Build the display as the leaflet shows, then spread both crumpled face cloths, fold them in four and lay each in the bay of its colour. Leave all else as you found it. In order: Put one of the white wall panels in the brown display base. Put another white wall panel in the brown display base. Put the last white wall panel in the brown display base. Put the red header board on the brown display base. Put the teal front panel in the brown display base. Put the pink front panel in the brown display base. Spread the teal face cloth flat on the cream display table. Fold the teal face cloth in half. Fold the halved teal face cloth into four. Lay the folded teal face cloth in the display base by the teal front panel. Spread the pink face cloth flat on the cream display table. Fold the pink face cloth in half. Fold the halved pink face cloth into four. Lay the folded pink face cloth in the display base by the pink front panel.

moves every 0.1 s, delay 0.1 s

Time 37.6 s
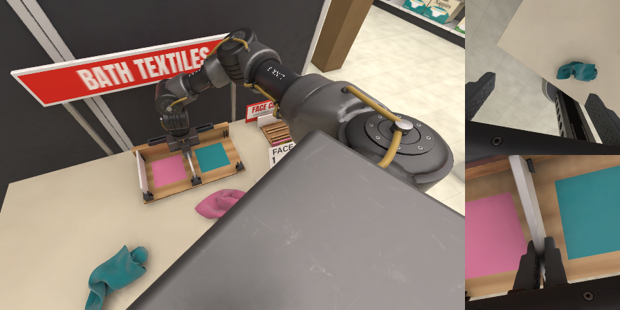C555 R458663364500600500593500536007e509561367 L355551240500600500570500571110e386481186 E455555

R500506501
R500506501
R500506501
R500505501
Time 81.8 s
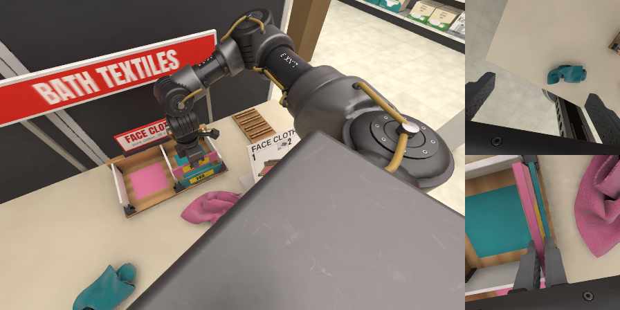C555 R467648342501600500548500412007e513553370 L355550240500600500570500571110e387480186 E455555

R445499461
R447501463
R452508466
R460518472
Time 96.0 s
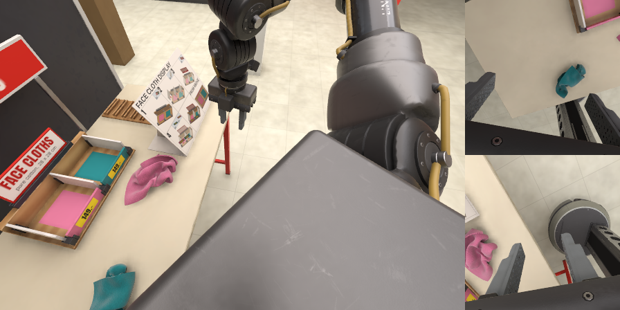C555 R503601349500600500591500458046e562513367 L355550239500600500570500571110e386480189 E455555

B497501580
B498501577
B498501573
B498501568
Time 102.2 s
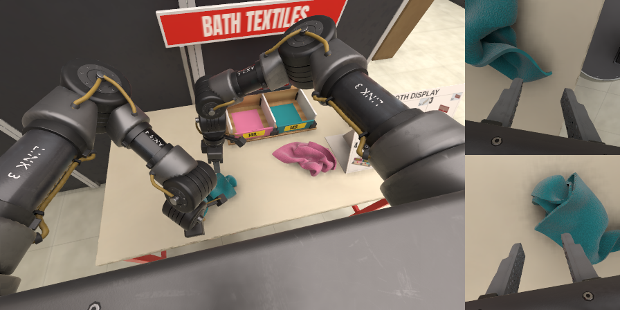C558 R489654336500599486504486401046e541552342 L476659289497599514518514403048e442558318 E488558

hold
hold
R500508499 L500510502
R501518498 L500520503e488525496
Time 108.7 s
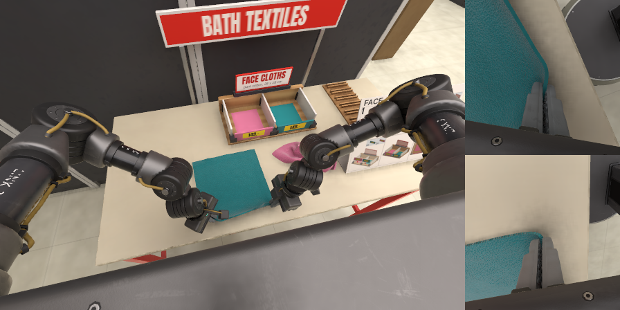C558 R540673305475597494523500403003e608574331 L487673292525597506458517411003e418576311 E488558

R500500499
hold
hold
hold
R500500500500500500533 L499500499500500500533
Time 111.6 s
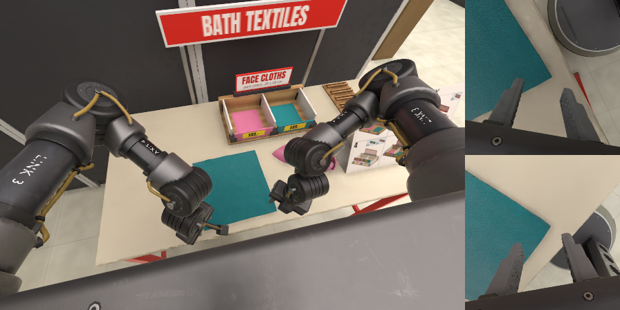C558 R543663301488599507585514450047e591571339 L480663285507599512450514415046e436566316 E488558

R495524504499500500500 L502524503
R495524504 L502525504e488528491
R497523502 L502523503e485531489
R497520501 L502520502e488526490
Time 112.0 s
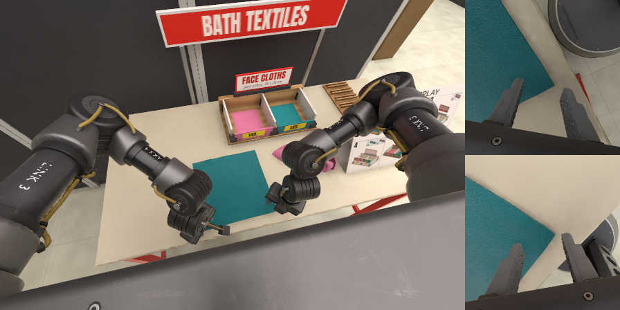C558 R541671303488599506585514449047e594578336 L481671286507599512450514415046e433574314 E488558

R498512501 L501512501
hold
L500502500
hold
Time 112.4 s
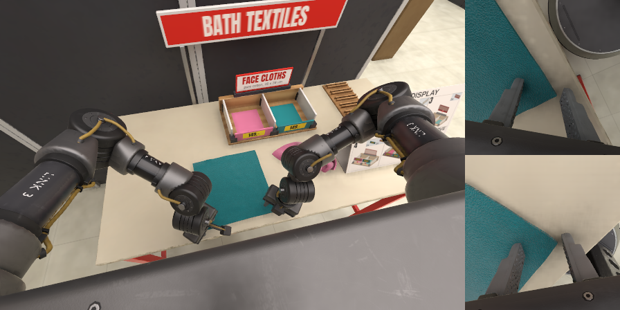C558 R540676303488599507585513450046e595581334 L481676287507599512449514415046e431581312 E488558

R500502500500500500460 L500502500500500500460
R500502500501500500460 L500502500500500500460
R500502500501500501460 L500502500501500499460
L501501502501499499490
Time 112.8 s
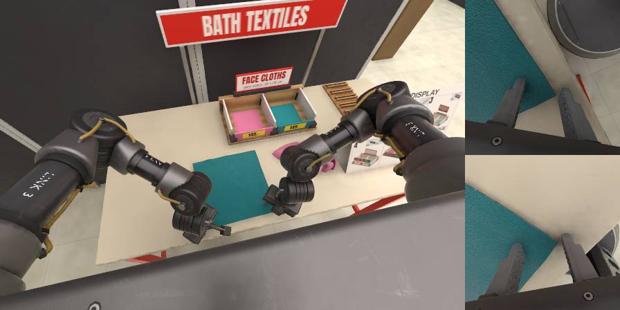C558 R540676303489599506585513449046e594581334 L481676287506599511449513415042e431581312 E488558

R500502501500500500490 L501500502500499500490
R499501501500500500491 L500501501500500500495
R500500500500500500495
R500501500500500500500 L499500499
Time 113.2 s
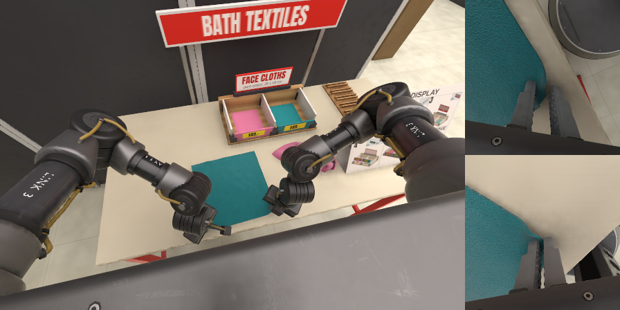C558 R540676303488599507585514450006e594582334 L481676287507599512450514415018e430581311 E488558

hold
hold
hold
hold
R499489505496506502500 L498488506498493497500
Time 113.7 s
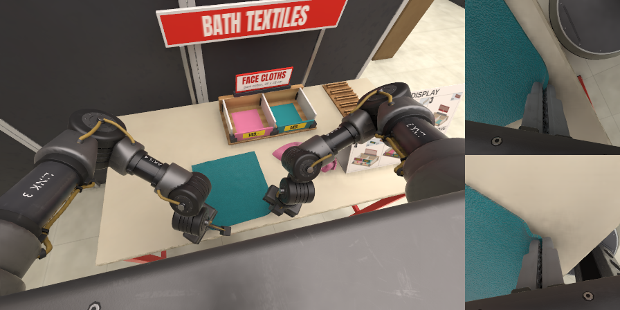C558 R540676303488599507585514450003e595582334 L481676287507599512450514415003e430581311 E488558

R498475512493513505500 L497475512497487493500
R496463518490518507500e525463503 L496464518495481489500
R494459522488521507500 L495460522493478488500
R491460529487523506500 L493461529491476488500
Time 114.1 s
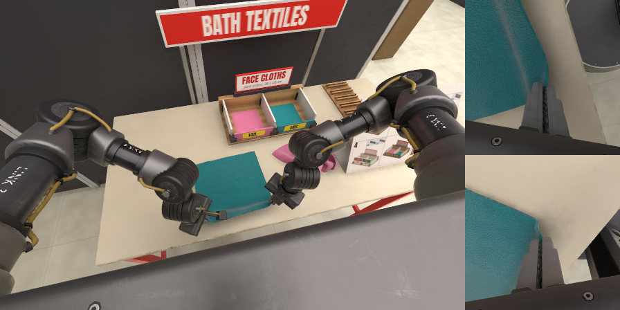C558 R539666308482598500574514434003e601574334 L480666292515598509469514406003e421575312 E488558

R490465535488523504500 L492466535490477490500e455471493
R489473543489522501500 L490474542489477493500e464474493
R488482547490521499500 L489482547488478495500e475479494
R487491548491518497500 L488491548488481497500
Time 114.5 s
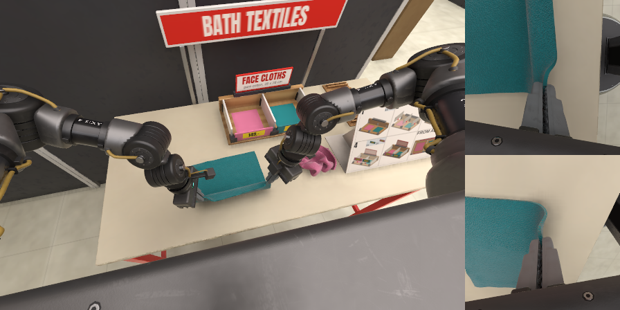C558 R535654321476597492552506415002e607560336 L477654305525597503498504400003e404563310 E488558

R487499547492515497500 L488499547489485498500
R488508544494511498500 L488508543490488499500
R490516539495508498500 L489516539492492499500
R492523533497505498500e473510508 L491523533494496499500
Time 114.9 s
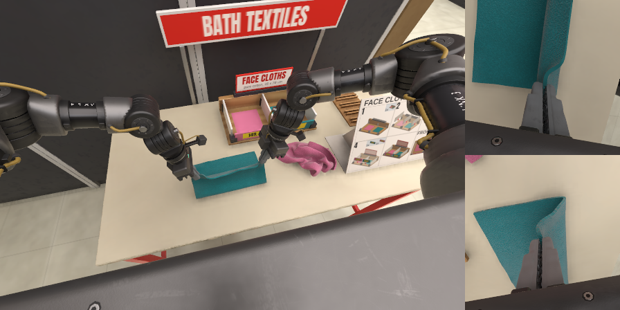C558 R530654342477596485531492405002e600557339 L472654326529595492522486403003e400561309 E488558

R492526529498502499500 L492526528495498499500
R493529526498500499500 L493528526495499499500
R493528525498500499500 L493528525496500499500
R494527523 L494527523497500499500
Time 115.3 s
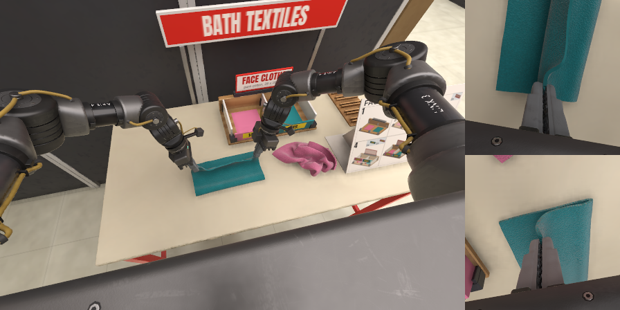C558 R526664354478596481529488405002e588562341 L469664337531594486523478405003e407566310 E488558

R495523520499500499528 L495523520497500499527
R497514512 L497513512
hold
L499500500
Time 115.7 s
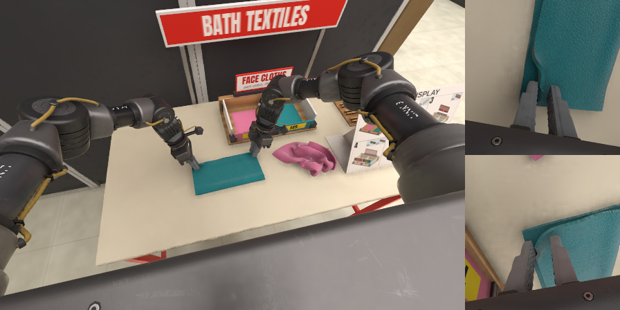C558 R525672360479596479529486405028e578569342 L467672344532593482523474406021e417572311 E488558

hold
hold
hold
hold
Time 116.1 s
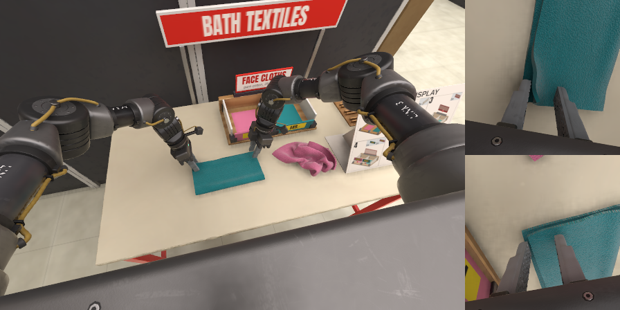C558 R525672360479596480528486405030e578569342 L467672344532593482523474406030e417572312 E488558

R499487502 L499487502
R497475504500499500500 L497474504500500501500e493479503
R489468502503493500500 L489465501501500502500e483471503
R480472496505486500503 L480466492501501503500
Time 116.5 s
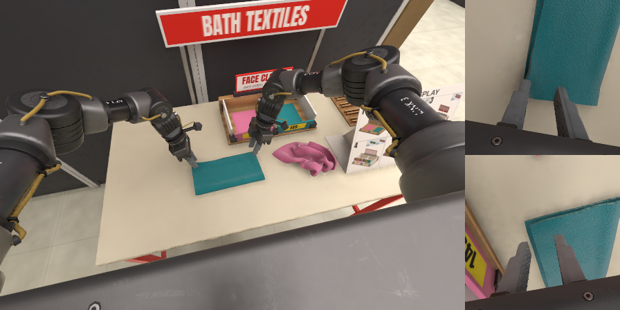C558 R524667361479596480529486405030e579565342 L466667345531593483523475406030e415569312 E488558

R470482489507478499500 L467471480502500504500
R463494482509472498503 L457478470503500506500
R460501478509469497500e456491502 L450482464504500507500
R460501478509469497500e452489500 L448481461504501507500
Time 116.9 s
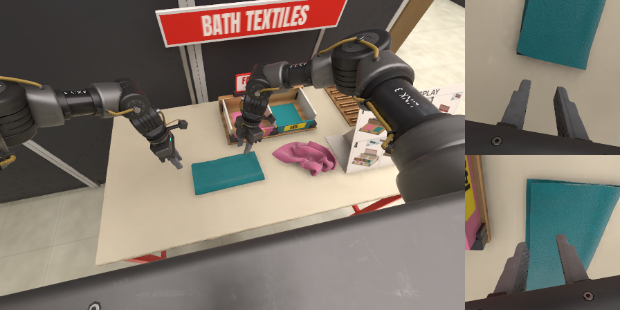C558 R513660357485598484554494416034e570559344 L454655338526596486524479405030e399558309 E488558

R462501478508469497500 L448481460504500508500
R463501478507469497503 L449481460504500508500e456477470
R462501478506468496500 L449481461504500508500
R462501479505469495500 L448481461504500508500
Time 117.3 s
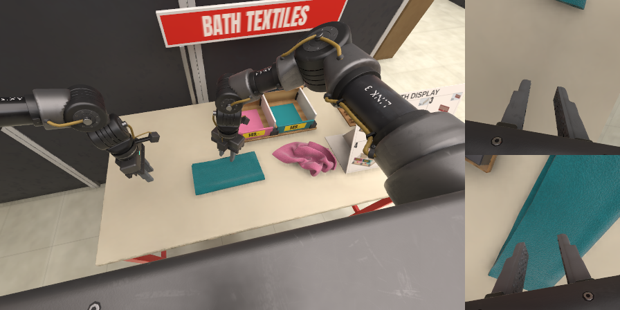C558 R496661348496600491588499452037e550556344 L431647321514599493526490404030e379550297 E488558

R460501478505468494500 L447481461504500508500
R461501479504469494504 L450482462503500508500
R462501478503469494500e449508475 L459485469502500506500e475486464
R464501480503470494500e455516474 L471489477502500505500e482489473
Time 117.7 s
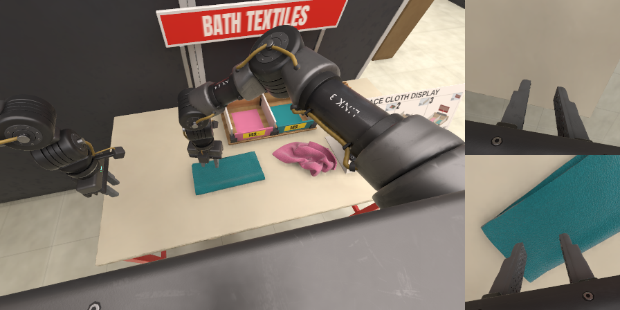C558 R480661339507600498600493494041e527554337 L411639305503600499527498404030e364542281 E488558

R471501483502476495500e463514476 L485494488
R479501488501482496500e471509480
R489500494500490498500
hold
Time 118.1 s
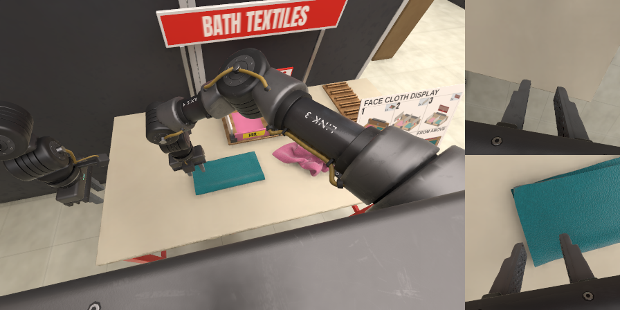C558 R469662333513599503596486526041e512559327 L405637301500600500527500404030e358540273 E488558

hold
hold
R500500500
hold
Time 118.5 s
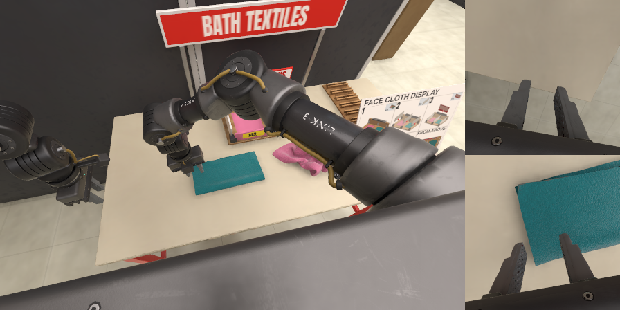C558 R469661332513599503595486527041e510559326 L405637301500600500527500404030e358540273 E488558

hold
R500510501500501501503
R499520502500501502500e504519498
R499527502500501502500e503528495
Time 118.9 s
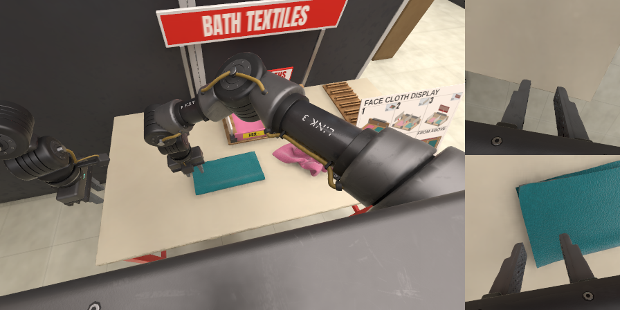C558 R469664333513599503596487526041e510560326 L405637301500600500527500404030e359540274 E488558

R499527501500501502500e503528494
R500525500500501501500e501524493
R500522500e498518492
R500512500
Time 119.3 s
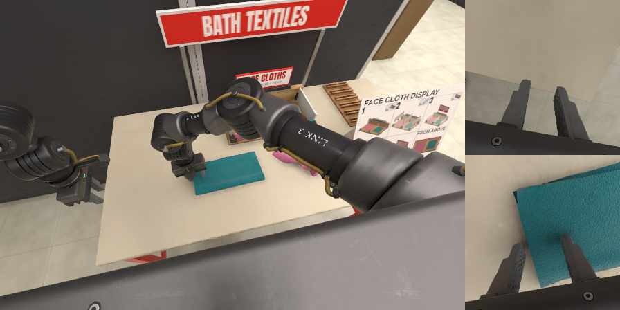C558 R468674333511599503596489525044e511571324 L405637301500600500527500404030e359539273 E488558

R500504500500500500489
R503502501500500499500
R505502501501500498478
R506501501501500498500
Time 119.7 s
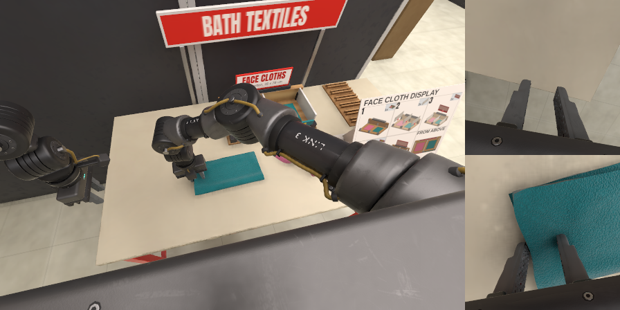C558 R469676334512599503596487525028e510573322 L405637301500600500527500404030e358540274 E488558

R505501501500500497490
R507501502500500497500
R507501501501500497492
R507501501501500498492
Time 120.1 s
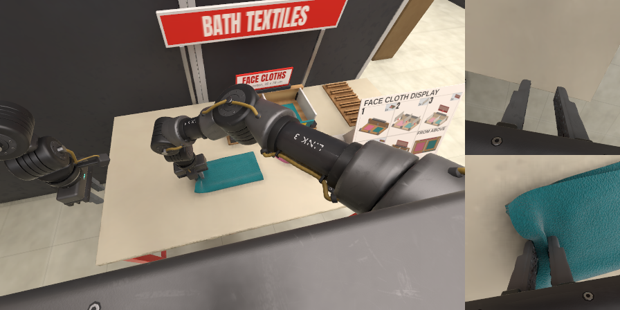C558 R471676334516599504596484525013e509573321 L405637301500600500527500404030e359540274 E488558

R505501501500500499494
R503501501500500500494
R502501501500500500494
hold
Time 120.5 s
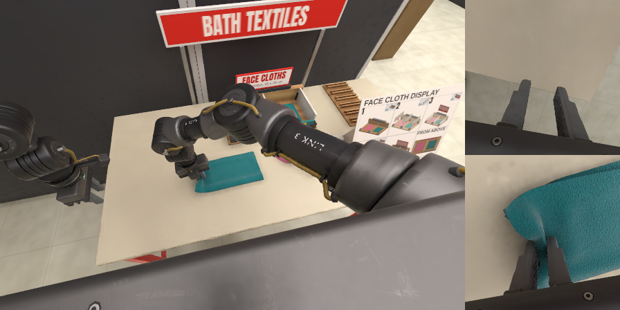C558 R472676334517598505595482525012e509573322 L405637301500600500527500404030e359540274 E488558

hold
R506491501499500503500
R511479503498500506500
R517468505497500510500
R521463505497500512500
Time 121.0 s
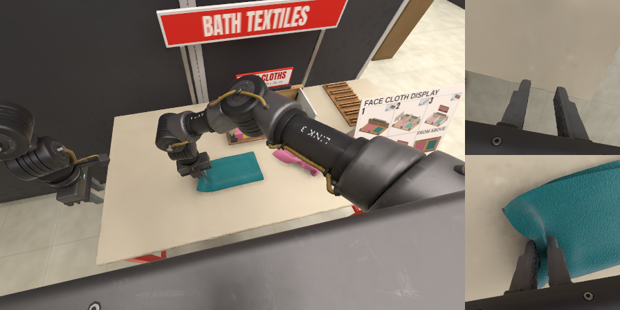C558 R474674335515599504596484525012e515570327 L405637301500600500527500404030e359540274 E488558

R527462506496500515500
R530466507495500516500
R536472509494500517500
R540479510494500518500
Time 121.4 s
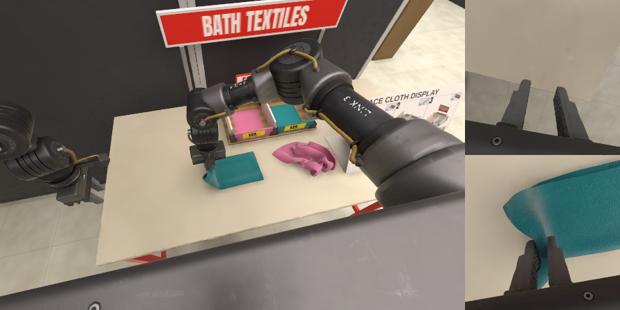C558 R484658337494600499597506525012e541560341 L405637301500600500527500404030e359540274 E488558

R543489511494500520500
R542497511495500521500
R538505509495500518500
R532510507496500515500e559514485
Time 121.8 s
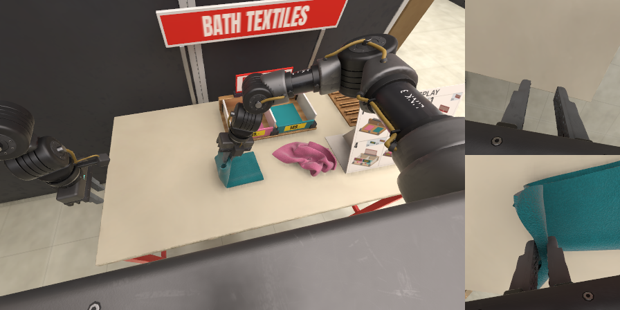C558 R500653341469595492592532524012e578561344 L405637301500600500527500404030e358540273 E488558

R529517507496500515500e550518482
R529522508496500516500e548522478
R529525508496500517500e539525478
R528525507496500516500
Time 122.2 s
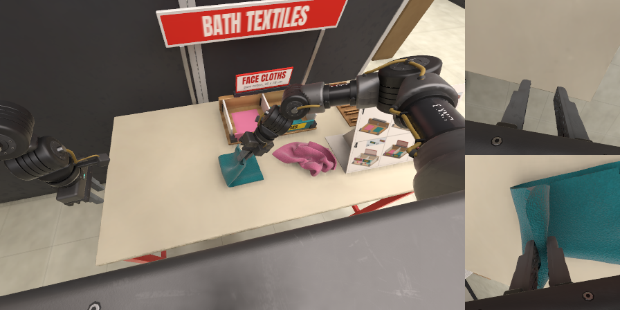C558 R513659345449585486582553521012e600569337 L405637301500600500527500404030e359540274 E488558

R523523505497501514500
R518521504497501511500
R509512502499500506500
hold
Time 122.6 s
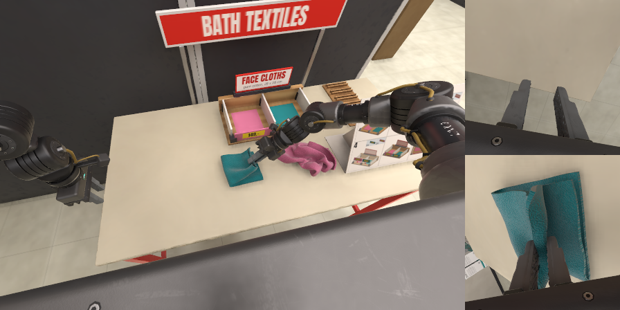C558 R522668347433573483570569518012e608577329 L405637301500600500527500404030e358540273 E488558

R500500500500500500500
hold
hold
hold
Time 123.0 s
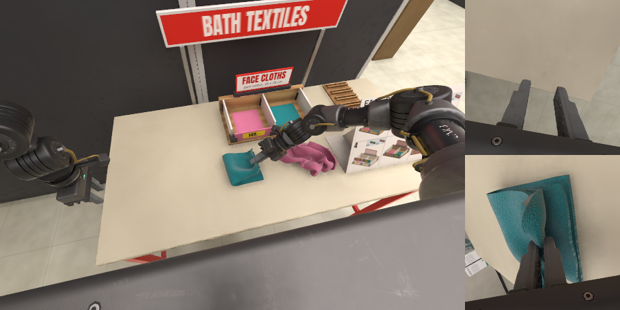C558 R523669347432571482569570518006e609578329 L405637301500600500527500404030e359540274 E488558

hold
R504502501
R508504502500500500522
R508504502
hold
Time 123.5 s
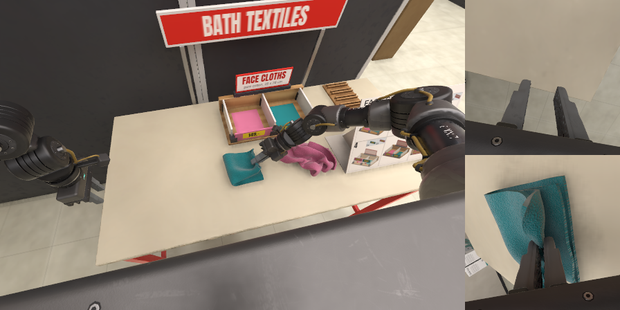C558 R525670348432571482569570518012e610579329 L405637301500600500527500404030e359540274 E488558

hold
R501499500
R508493502
R518485504
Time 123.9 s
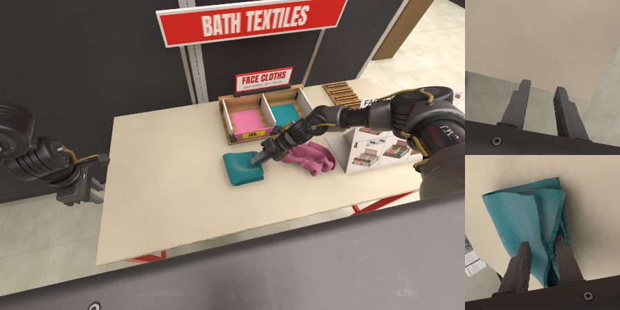C558 R526671348432571482569570518028e610579328 L405637301500600500527500404030e359540274 E488558

R525480506
R525478506500500499500
R513475503502500494500
R499473500503500487503
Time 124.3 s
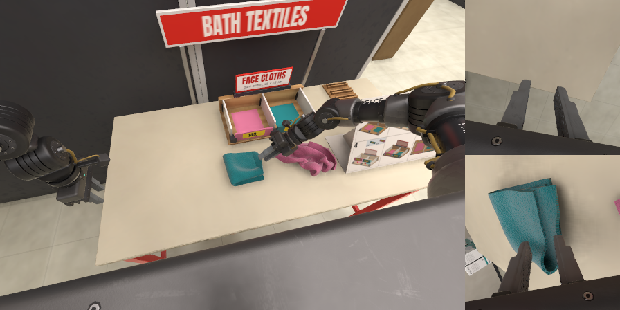C558 R533665350432571483569570518028e616573327 L405637301500600500527500404030e358540273 E488558

R482476495505500479500
R470483493506500473509
R460495490508499468500e423476541
R455505489508499464506
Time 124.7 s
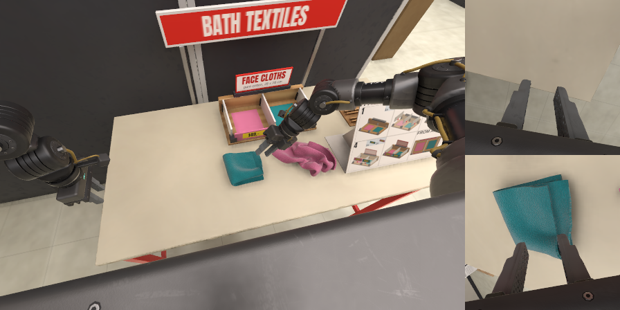C558 R529654349453587488585549521037e610562333 L405637301500600500527500404030e358540274 E488558

R453510488509499464500
R454509489509500465503e370499512
R461507490509500470500
R469504491507500477500e404501487
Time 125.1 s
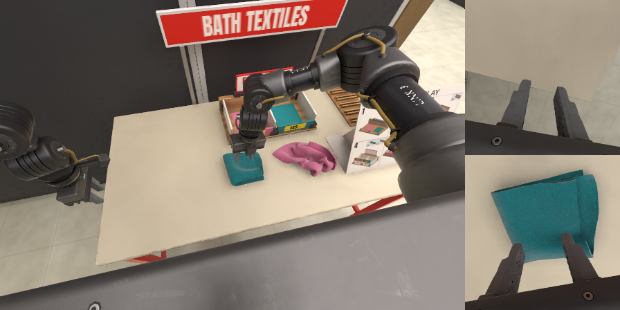C558 R512657344499600499597502525046e566557345 L405637300500600500527500404030e359540273 E488558

R483502494504500486500e442498488
R493501497e472498493
hold
hold
